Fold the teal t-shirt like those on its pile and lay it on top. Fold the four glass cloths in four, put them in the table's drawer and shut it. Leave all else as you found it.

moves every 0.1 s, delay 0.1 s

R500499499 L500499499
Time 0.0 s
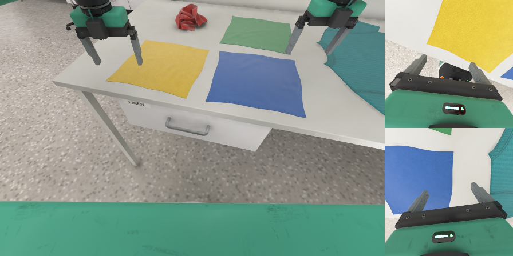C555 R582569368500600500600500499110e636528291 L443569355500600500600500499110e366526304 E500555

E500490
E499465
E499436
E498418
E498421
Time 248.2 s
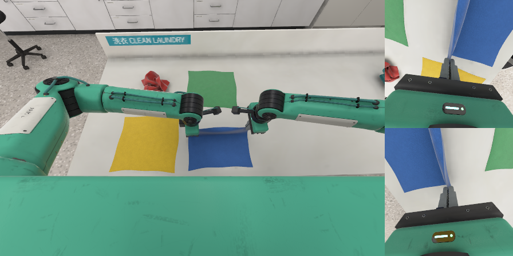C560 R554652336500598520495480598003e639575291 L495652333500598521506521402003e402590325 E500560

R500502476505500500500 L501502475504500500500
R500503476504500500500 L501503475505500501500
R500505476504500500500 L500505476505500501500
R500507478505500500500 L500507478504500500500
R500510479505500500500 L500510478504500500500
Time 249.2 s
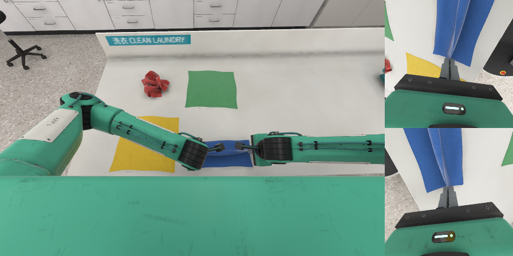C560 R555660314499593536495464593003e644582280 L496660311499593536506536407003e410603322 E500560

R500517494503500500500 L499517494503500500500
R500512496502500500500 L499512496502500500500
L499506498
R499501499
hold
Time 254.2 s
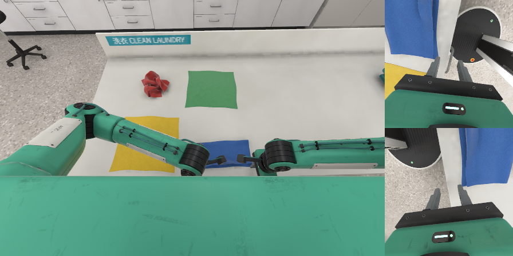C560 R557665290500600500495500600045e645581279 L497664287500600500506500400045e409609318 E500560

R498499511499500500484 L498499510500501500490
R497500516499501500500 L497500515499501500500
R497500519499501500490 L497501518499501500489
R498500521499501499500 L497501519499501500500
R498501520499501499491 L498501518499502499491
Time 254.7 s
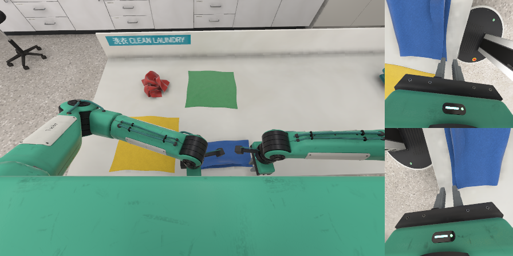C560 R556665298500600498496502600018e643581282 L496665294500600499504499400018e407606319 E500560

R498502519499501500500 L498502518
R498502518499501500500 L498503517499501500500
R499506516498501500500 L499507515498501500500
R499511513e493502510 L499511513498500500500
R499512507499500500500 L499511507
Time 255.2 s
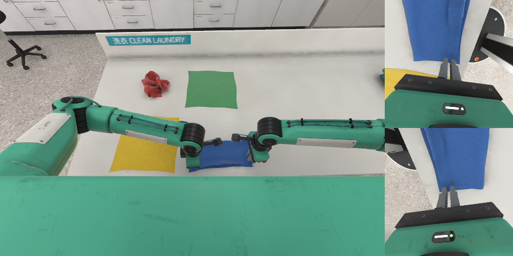C560 R555668309500600495498505600008e640581287 L496668304500600495502495400007e404604319 E500560

R499509502 L499509501
R499504499 L499505499
R500501498
L499500499
hold
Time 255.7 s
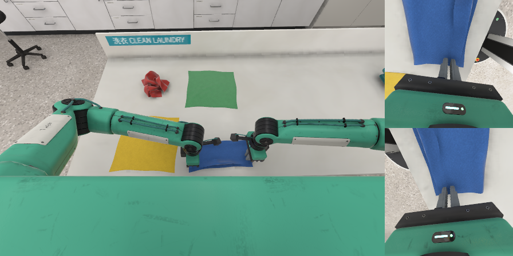C560 R555672310500600494498506600008e639582289 L496671305500600495502495400007e404605319 E500560

hold
R499500499 L499500499
R499501499 L499501499
R499501499 L499502499
R499501499
R499501499 L500501499
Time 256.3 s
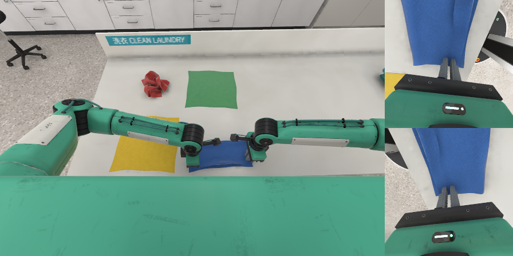C560 R555672310500600494498506600008e638583289 L496672305500600495502495400007e404605318 E500560

R500501499 L500502499
R500501499 L499502499
R499501499
R499501500
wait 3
R499501499501500500505 L499501498500500500506
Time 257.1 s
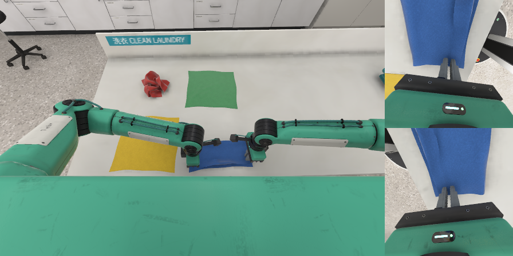C560 R555673310500600494498506600008e638583289 L496673305500600495502495400007e404606319 E500560

R499501497 L499501497
R500501496500500500506 L499501496500500500506
R500501496500500500500 L499501495
R500501496501500500506 L499502496501500500505
R499501495 L499501496
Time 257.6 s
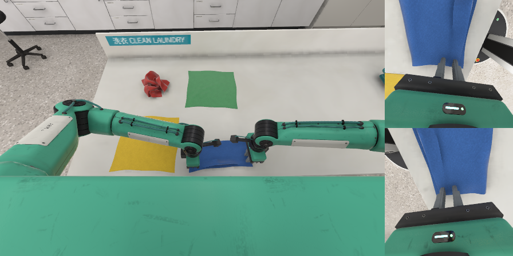C560 R555673309500600495498505600018e639583288 L496672305500600496502496400018e404606318 E500560

R499501496500500500505 L499501496500500500506
R499501496500500500500 L499502496
R499501496500500500505 L499501496500500500505
R500501495500500500500 L499501495
R500501495501500500505 L499502496500500500506
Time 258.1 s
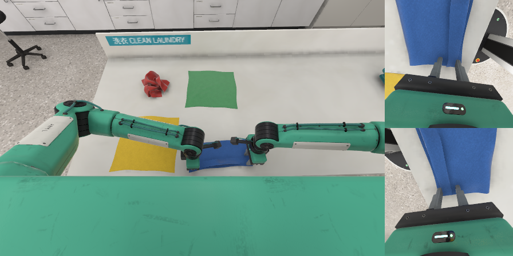C560 R555673308500600497498503600034e639583288 L496672303500600497502497400034e404606318 E500560

R499501495 L499501495
R499501496500500500505 L499501496500500500505
R499501496 L499501496
R499501496500500500505 L499502496500500500505
R499501495 L499501496
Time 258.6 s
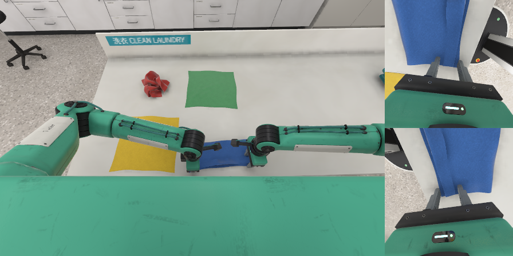C560 R555673307500600498498502600044e640584287 L496673302500600498502498400045e405607318 E500560

R499501495500500500505 L499501496500500500505
R499501495 L500501496
R500501496500500500505 L499501496500500500505
R500501496 L499501496
R499501496500500500500 L499501496500500500500
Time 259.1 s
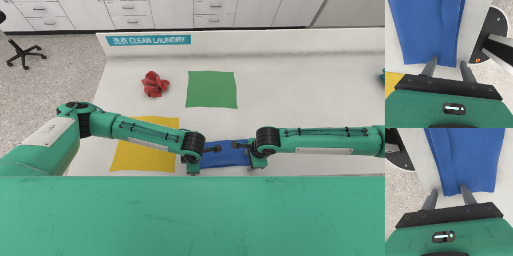C560 R555673305500600499498501600060e640584286 L496673300500600499502499400060e405607318 E500560

R499501497
L499501498
hold
hold
R500497499 L499497499
R500493499499500499492 L499493499500500500492
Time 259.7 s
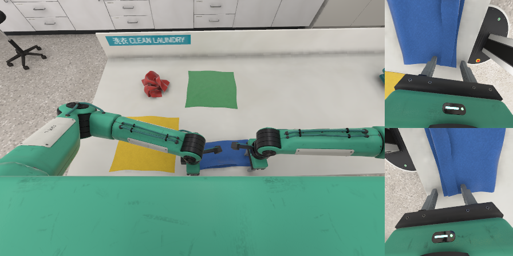C560 R555673304500600500497500600060e640584285 L496673299500600499502499400060e405608317 E500560

R500491500 L499492501
R499492503500501500474 L499493504500500500474
R499495509 L499496508
R499499513500500500478 L499499512500500500477
R498501511 L499501510
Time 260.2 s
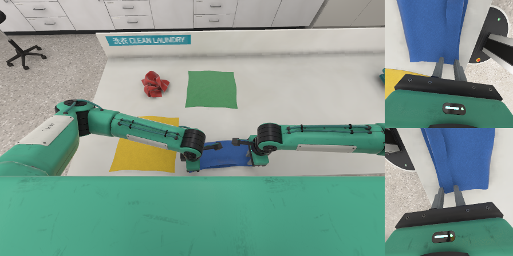C560 R556670307500600499498501600016e640582286 L496670302500600499502499400016e405606318 E500560

R499502508499500500500 L499502506
R499503503 L499504502
R499505500 L499505500
L499504499
hold
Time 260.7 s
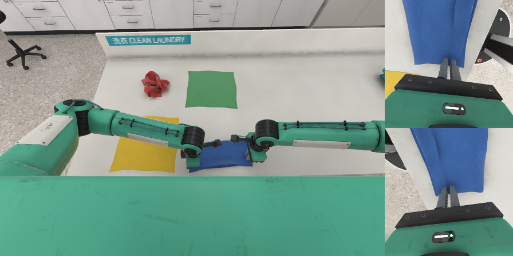C560 R555672310500600498498502600008e639583287 L496671305500600499502499400007e404606318 E500560

hold
hold
R500501499 L500500499
R500503499 L499502499
R499503499 L499503499
R499503499 L499504499
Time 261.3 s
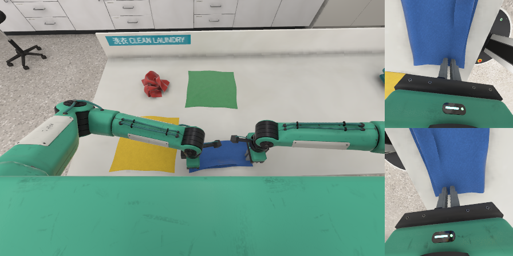C560 R556673310500600498498502600008e639583287 L496673305500600499502499400007e405606318 E500560

R499504499 L499505499
hold
L499504499
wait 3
R500503498500500500504 L499504499500500500505
L499503498
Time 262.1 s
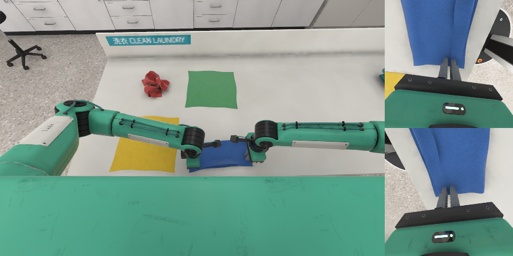C560 R556673311500600498498502600008e639584288 L496673305500600499502499400007e405606318 E500560

R499503497500500500506 L499503496500500500504
R499503496 L499504496
R500503495500500500505 L499504496500500500505
R500503495 L499503496
R500504496500500500505 L499503496500500500505
